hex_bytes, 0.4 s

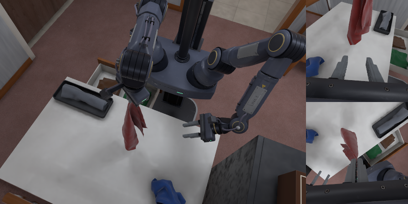R -47 652 361, -11 98 14, -61 -17 77, 2. L 185 893 338, -83 56 5, 6 0 100, 39. Base. Camera 1940, 4 88 47, 100 -5 0

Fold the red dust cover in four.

800800800800800800FEF800800800800800800A48800800800
